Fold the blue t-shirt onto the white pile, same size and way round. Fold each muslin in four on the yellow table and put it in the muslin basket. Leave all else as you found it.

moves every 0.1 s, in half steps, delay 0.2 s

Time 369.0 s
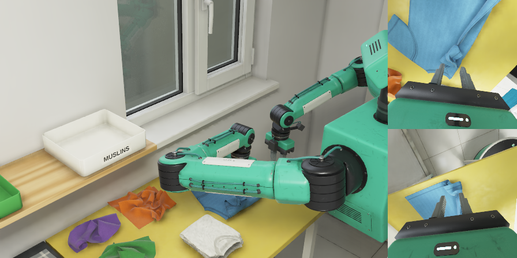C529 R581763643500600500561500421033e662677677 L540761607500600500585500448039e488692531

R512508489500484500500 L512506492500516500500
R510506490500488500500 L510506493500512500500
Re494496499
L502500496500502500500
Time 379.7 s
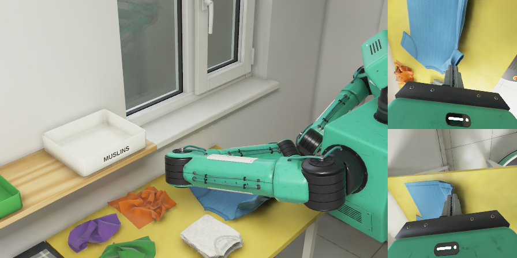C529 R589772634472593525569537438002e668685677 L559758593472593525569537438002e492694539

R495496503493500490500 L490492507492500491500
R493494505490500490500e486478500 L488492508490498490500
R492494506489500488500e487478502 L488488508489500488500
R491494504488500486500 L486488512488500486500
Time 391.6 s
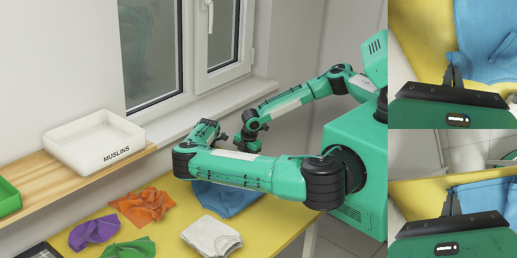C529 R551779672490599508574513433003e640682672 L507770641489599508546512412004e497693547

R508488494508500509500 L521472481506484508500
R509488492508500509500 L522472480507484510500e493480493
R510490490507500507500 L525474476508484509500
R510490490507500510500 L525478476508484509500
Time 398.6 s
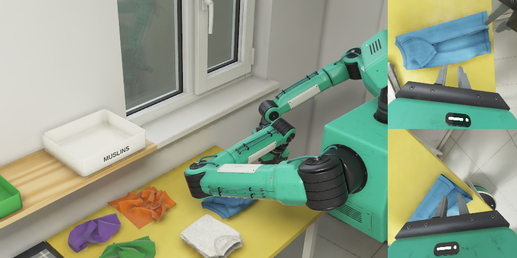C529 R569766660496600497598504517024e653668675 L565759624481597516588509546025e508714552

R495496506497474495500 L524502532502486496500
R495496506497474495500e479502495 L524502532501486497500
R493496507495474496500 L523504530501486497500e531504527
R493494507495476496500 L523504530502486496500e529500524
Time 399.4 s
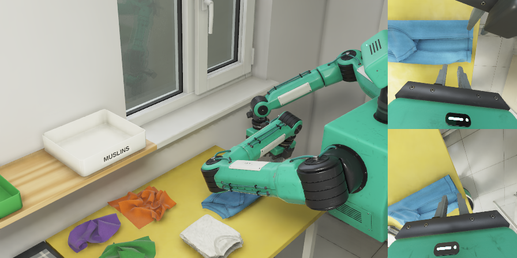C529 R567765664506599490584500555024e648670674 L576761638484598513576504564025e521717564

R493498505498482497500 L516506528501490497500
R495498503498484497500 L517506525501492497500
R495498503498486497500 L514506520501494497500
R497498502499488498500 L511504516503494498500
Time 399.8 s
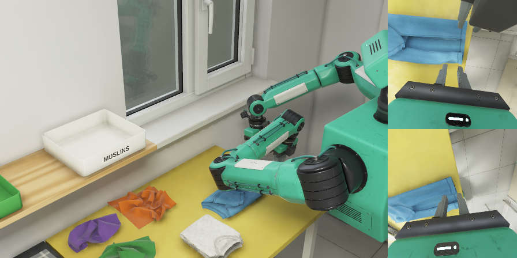C529 R565765666510599489575500567024e645672673 L580763645486598512571502570025e528718568

R496498501499490498500 L510504515503494498500
R497496499499492498500 L507502510502496499500
L502500503
hold
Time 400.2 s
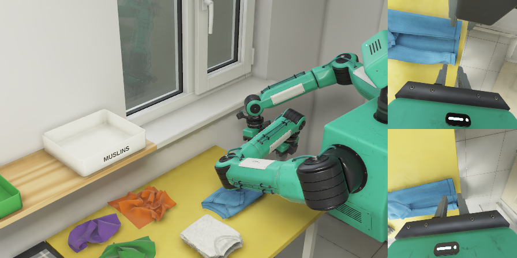C529 R564765667513599489568500573024e643673673 L583765649487598512567500574025e532719570

hold
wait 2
R499498498
hold
hold
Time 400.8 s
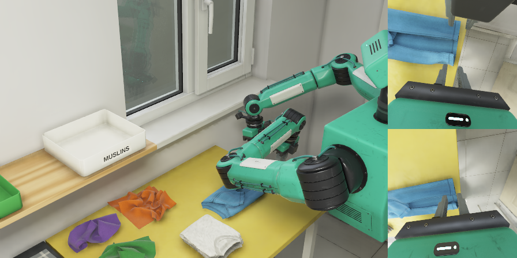C529 R564765667513598488567500575024e642673673 L583765650487598512567500574025e533719571

L501498497
R502498499 L503498501 B500501500
R507498503 L507498503 B500504500
R511498505 L511498505 B501506500
R513496505 L512498506 B501508500
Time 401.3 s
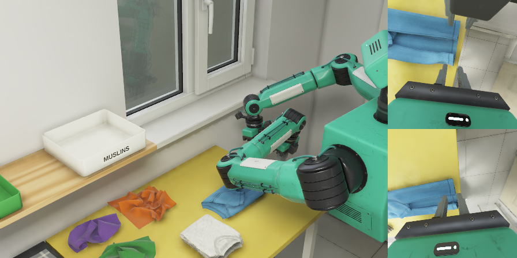C529 R564765667513598488567500575024e642673673 L584765650487598512567500574025e533719571

R517496510 L517498510 B501510500
R521498512 L521498512 B501512500
R522498514e512496504 L523498513 B501514500
R523498516 L522498514 B502515500
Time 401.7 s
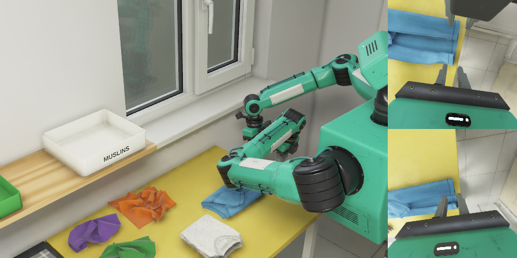C529 R564765667513598488567500574024e643673671 L584765650487598512567500574025e533718571

R523496516 L522496514 B502515500
R526500516 L524498517 B502515500
R526498516 L526496516 B501515500
R523496513 L523498513 B501514500
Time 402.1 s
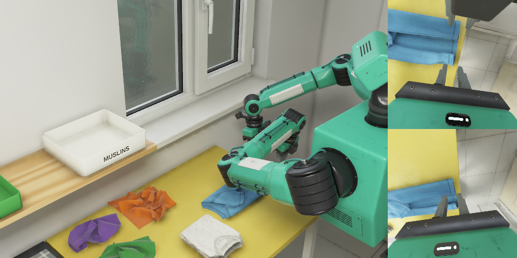C529 R564765667513598488567500575024e642672669 L583765650487599511567500574025e534717570

R520496511 L521498512 B501512500
R518498512 L518498512 B501511500
R516498509 L516498509e515490514 B501510500
R512498506e506498501 L511496505e511492512 B501508500
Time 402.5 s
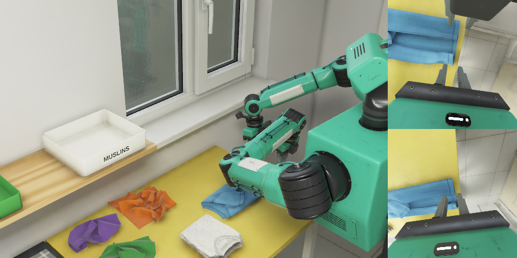C529 R565765667513598488567500574024e642672666 L584765650487599511567500574025e535716570

R508496504 L507496503 B501505500
L506496501
hold
hold
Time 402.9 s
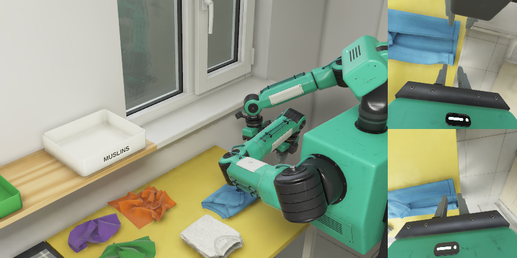C529 R564765667513598489567500575024e641671665 L583765650487599512567500574025e535715569

L498498497
hold
hold
R501498497
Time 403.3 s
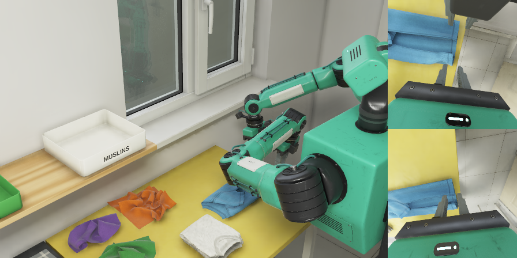C529 R565765667513598488567500574024e641671665 L584765650487598512567500574025e535715570

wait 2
R501498497500500500508 L499498496500500500506
R498502497 L497502495
R497508495 L494508495
R494514495 L491512494
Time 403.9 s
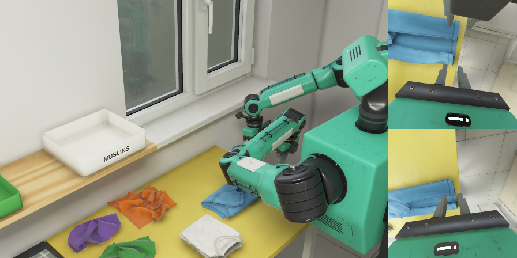C529 R565765667513598488567500575032e641671665 L584765650487599512567500574031e535715569

R494518495 L489516495
R493522493 L491520494
R493524493 L490522492
R495526493 L491524494
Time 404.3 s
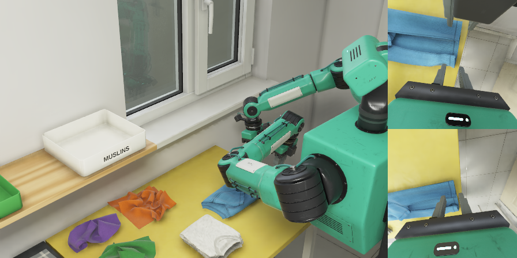C529 R563768667513598488567500574032e640674664 L582768650487599512567500574031e534716568

R497526495 L494524495
R498526497 L497524495
R501524497e491512497 L498524497
R502522499 L501524497
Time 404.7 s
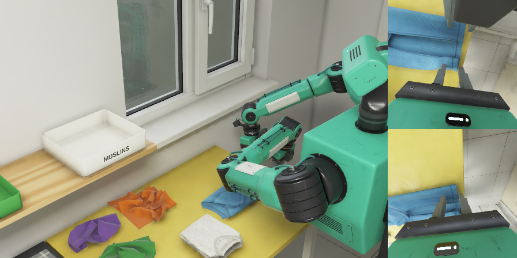C529 R562774666513598488567500574032e637677664 L580774649487599512567500574031e533719567

R501518497 L501520497
R499516496 L501514497
R498512497 L499510498
L499506498
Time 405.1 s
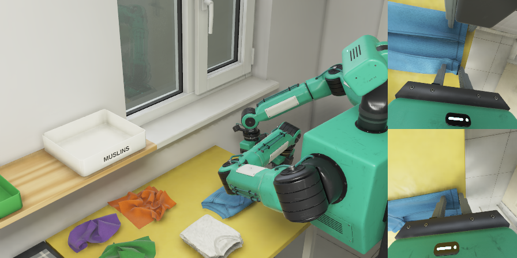C529 R562780666513598488567500574032e636680664 L580779649487599511567500574031e534721566

hold
R502500499
hold
hold
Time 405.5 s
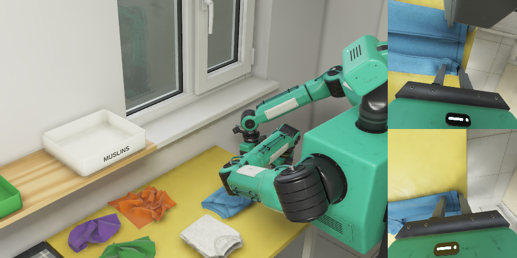C529 R562781666513598488567500575032e635681663 L580781649487598511567500574032e535722566

R501502497500500500497 L501502497
R501502497500500500490 L501504497
R502502499
R502502499502500499509
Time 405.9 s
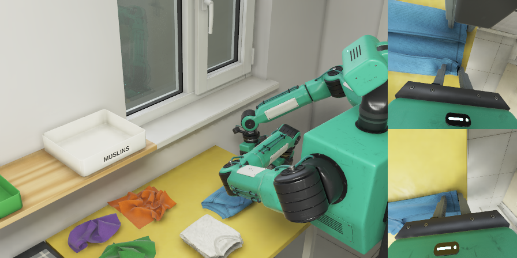C529 R562782666513598488567500575022e636681663 L580781649487598511567500574032e535722566

R502502499
hold
hold
hold
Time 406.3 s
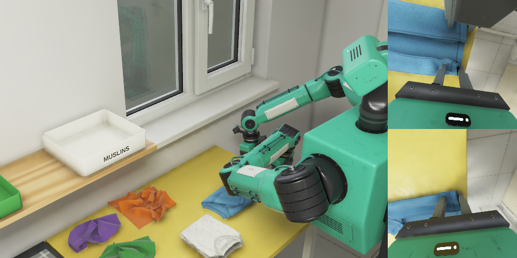C529 R562782666513598488567500575031e636681663 L580781649487598511567500574032e535722566

R502502499500500500493 L501502497502500499493
hold
R502502499502500499493 L499502498500500500493
L499504498499500498493
R502502499500500500493 L501504497501500497493
L501502497502500499493
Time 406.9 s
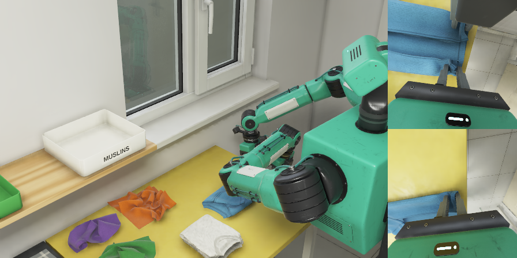C529 R562782666513599488567500575017e636681663 L580781649486598512567500574021e535722566

R502502499502500499496 L502502499500500500495
L502504499500500500496
R503502498499500498497
L499502498502500499497
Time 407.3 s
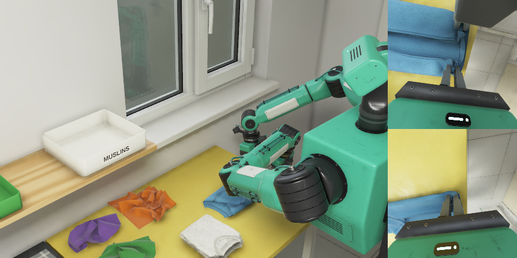C529 R562782666512599489567500575006e636681663 L580781649487598511567500574009e535722566

hold
R501502497502500499500
L501504497499500498500
R501502497500500500504
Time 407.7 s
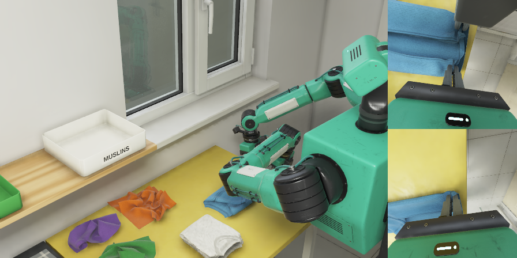C529 R562782666513598488567500575004e636682663 L580781649487598512567500574004e535722566

L501502497500500500504
hold
hold
hold
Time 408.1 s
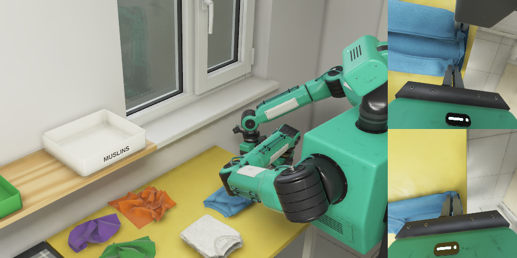C529 R562782666513599488567500575004e636681663 L580781649487598512567500574004e535722566

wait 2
R501494497502500499500 L499496496501500497500
R499486496503500498500 L497488495
R498480494 L495480493503500498500
R497474492503500498500 L497474492503500498500e483490500
R496472491502500496500e486480497 L497472492503500498500
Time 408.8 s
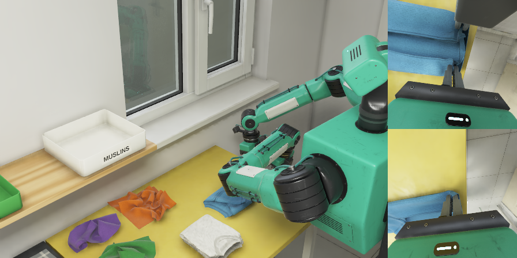C529 R562781666513599489567499574004e636681663 L580780649488599512567499574004e534722565

R494470492504500495500e483482497 L494470492503500498500
R493468490e489484498 L492468488502500496500
R494468487503500498500 L492468488502500496500
R491464487505500497500 L491466487505500497500
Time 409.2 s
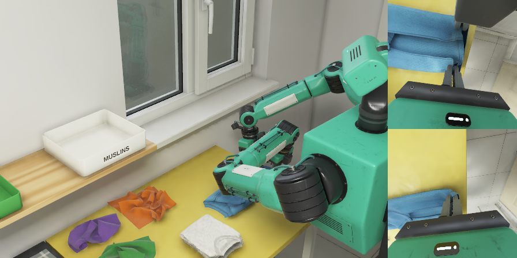C529 R561775665516598491567496574004e634676663 L579774647489598515567496574004e529721564

R490464485504500495500 L490464485505500497500
R486462483504500495500 L488462482504500495500
R484462480505500497500 L485462481504500495500
R484462477507500495500 L483462478505500497500
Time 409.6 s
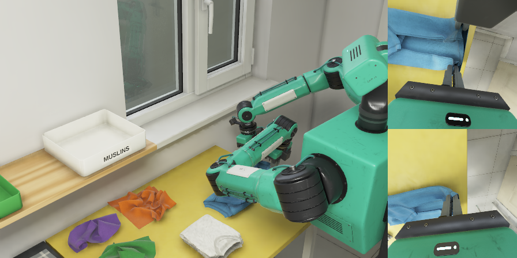C529 R559768662518598494567493574004e633672663 L577767645492598518567492574004e524719562

R484462477505500494500e473474489 L483464475505500497500
R480462475504500495500 L480464475504500495500e466494482
R476462473504500495500 L479464473504500495500e466492482
R477466470507500495500 L478466471505500497500e465494478
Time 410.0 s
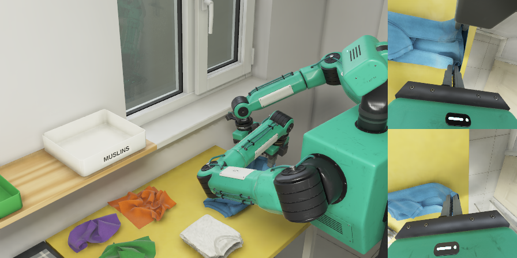C529 R555760658521598498566488574004e628667661 L573759641495598521566487574004e516719559

R478470471507500495500 L478472471505500497500
R485480481 L485480481
hold
hold
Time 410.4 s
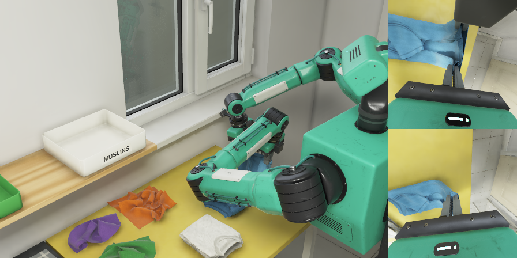C529 R550752653524597501566482573004e622662659 L568752635498597525566483573004e509718554

hold
L501498497
R498496494 L498496494502500499500
R488486482503500498500 L489486484502500496500
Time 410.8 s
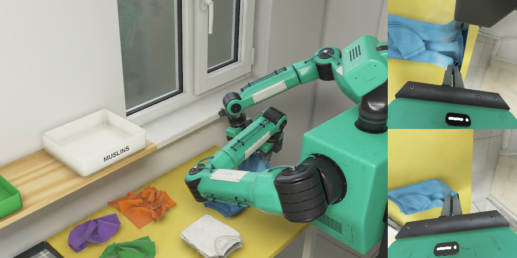C529 R550752652525597501566482573004e621662658 L567751635498597524566483573004e508718554

R477476470505500497500 L477478470504500495500
R471474464507500495500 L471476464507500495500
R470478463505500494500 L470480463507500495500
R470482463505500494500 L470482463504500495500
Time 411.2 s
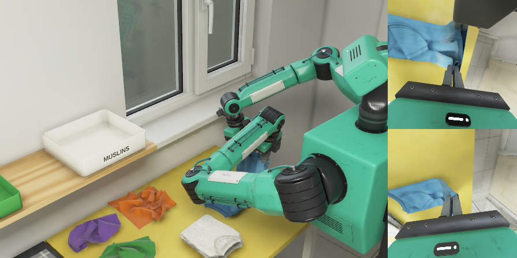C529 R547749649526597503565480573004e618661657 L565749632500597526566480573004e504718550

R471486464507500495500 L471486462504500495500
R470490463507500495500e451494471 L471490462505500494500
R471494462507500495500 L470494463505500494500
R470498463507500495500 L471500464505500494500
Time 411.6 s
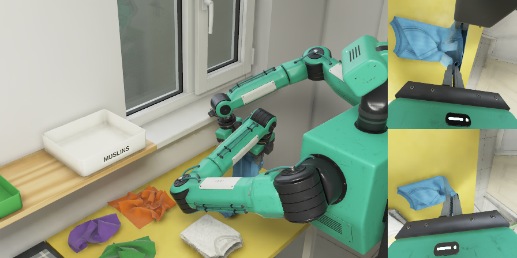C529 R540746641530595507565474572004e609659652 L558745624504595530565475572004e497720541

R471504464504500495500 L471504464505500497500e470508450
R472508466504500495500 L472506466505500497500e470506450
R475510467507500495500 L475510467504500495500e475510447
R475512467507500495500 L475514467504500495500e479514444
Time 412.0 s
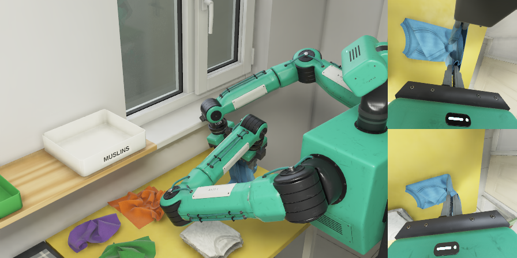C529 R533746633534594511563469571004e599659646 L551745616507594534564469571004e490722530

R476516468507500495500 L476516468507500495500e481514445
R478520471505500497500 L478520471507500495500e484514445
R480522475505500497500 L480520475504500495500
R483524478505500497500 L483522475504500495500
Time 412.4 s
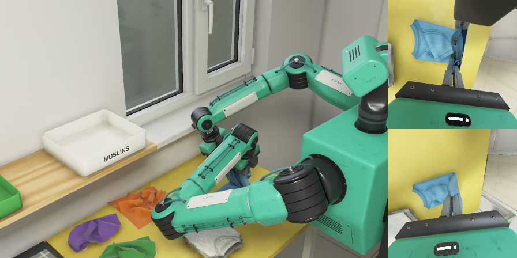C529 R527749626537592515562464569004e590662639 L545748609511592538563464569004e485725518

R483526478505500497500 L484526477505500497500
R484526480505500497500 L485528479505500497500
R488526482505500497500 L488528482505500497500
R490528485505500497500 L490528485504500495500
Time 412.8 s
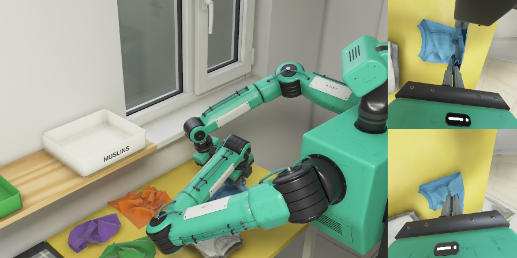C529 R522754621540590518561459568004e583667633 L540753604514590541561459568004e482727507

R491528487505500497500e476520468 L491528487504500495500
R494528487505498497500e477520470 L492528488505500497500
R492524488 L495524489
R496524491503500498500 L496524491503500498500
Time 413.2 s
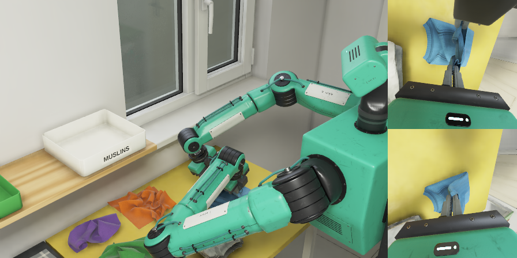C529 R519761618543588521560455566004e577673627 L537760600517588544560455567004e482730498

R498524494 L497524492503500498500
R497522495504500499500 L498522494503500498500
R498520494503500498500e491532484 L498520494503500498500
R499516496503500498500e494534487 L499518496503500498500
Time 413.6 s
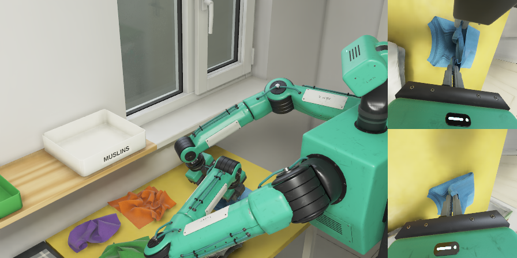C529 R517767616544587523559452566004e574677622 L536766598519587547559452565004e482732492

R502514499e494532492 L501514497
R502508499 L502508499
hold
hold
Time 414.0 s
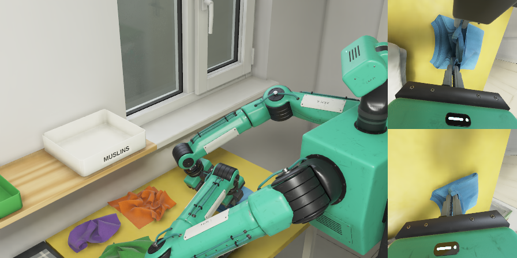C529 R516771615546585525558450564004e573683620 L535770597520585548558450564004e483734489

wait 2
R506498501 L503498501
L504498502
hold
R503498501
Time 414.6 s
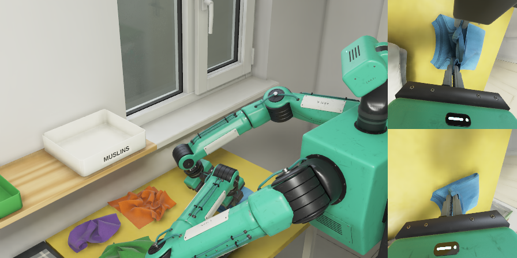C529 R517772615546585525558450564004e573684621 L535771597520585548558450564004e483734488

hold
hold
R503498501500500500524 L503498501500500500524
hold
hold
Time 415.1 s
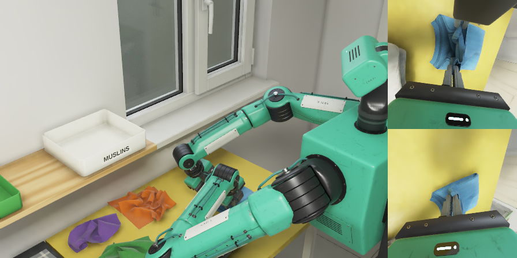C529 R517771615546585525558450564004e574684621 L535771598520585548558450564004e483734489

hold
hold
hold
R501500497 L499500496
R497500492498500501500 L496502491498500501500
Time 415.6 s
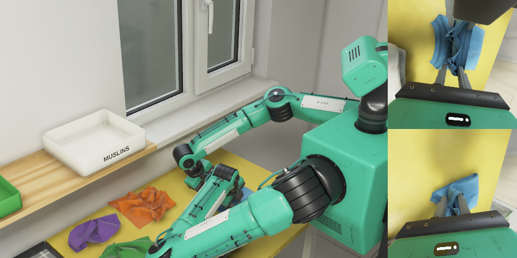C529 R517771615546585525558450564028e574684621 L535770598520585548558450564028e483734489

R493502486495500503500 L494502487495500503500
R489502484495500506500 L490502485493500505500
R489502484493500507500 L487504485493500507500
R489502484493500507500 L486504483493500507500
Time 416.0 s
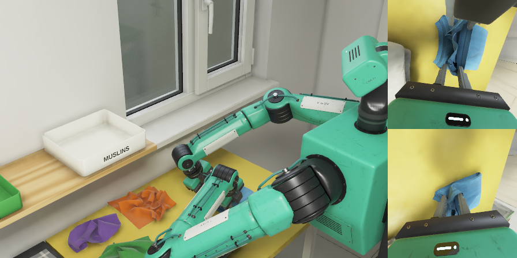C529 R515772613544587523559452566028e573684620 L533771596519587546559452565028e483733488

R489502484493500507500 L488502482493500507500
R488500482491500508500 L488500482491500508500
R490500482490500510500 L488498486490500510500
R494500487490500510500 L490498490490500510500
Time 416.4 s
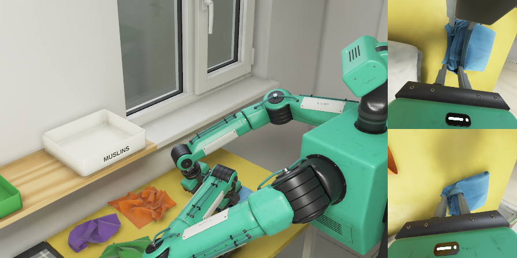C529 R512773610540590518561459568028e573685620 L530772592514590541561459568028e481732487

R497496492490500510500 L497496492490500510500
R501492497490500510500 L501492497490500510500
R504482502490500510500e516486523 L504482502490500510500e495486535
R508468504490500510500 L505470504490500510500e494482541
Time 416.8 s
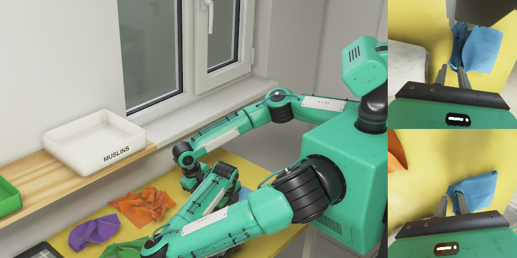C529 R510773607533594511563469571028e575686622 L528772590508594534564469571028e480730489

R508458504490500510500 L506460505490500510500e495482545
R509456506488500508500 L510456508490500510500e497482548
R510460510488500508500 L511460509490500510500
R512470511490500510500 L511470509488500511500
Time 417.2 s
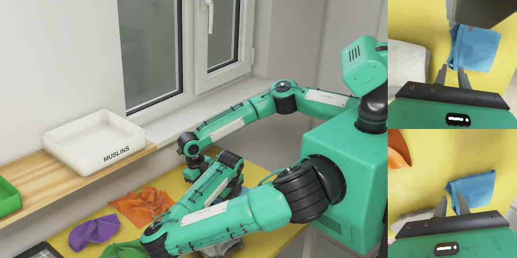C529 R511766608526596504565479573028e580681629 L529765591501596527565479573028e479727497

R515476511488500511500 L513478513488500511500
R519482516488500511500 L517482518489500512500
R523486523487500509500 L520484522489500512500
R527488525485500510500 L525486526489500512500e517480571
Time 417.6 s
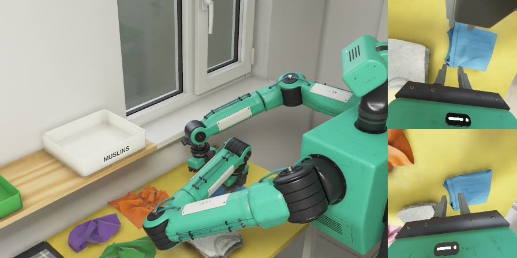C529 R513760611519598495566491574028e587677637 L531759593493598519567490574028e480723509

R531488527485500510500 L529490528487500513500e514464577
R532488529488500511500e550500538 L530490530487500513500e516452579
R532490532488502511500e554502536 L530490533488500511500e519448577
R532492532485500510500e554508533 L530490533488500511500e524448573
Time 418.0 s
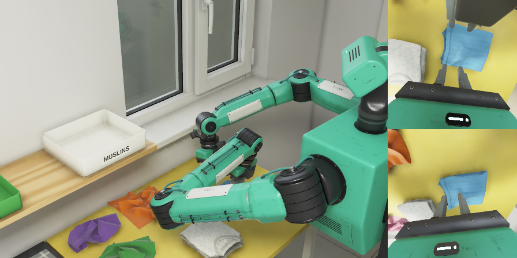C529 R519758617511598485566503575028e598678647 L537757599484598510567504574028e484719524

R532494529485500510500 L529492531489500512500e526448570
R529494528488500511500 L528494530489500512500e528448566
R527498525490500510500 L525498526490500510500e531454559
R526500523488500508500 L523498526490500510500e533454555
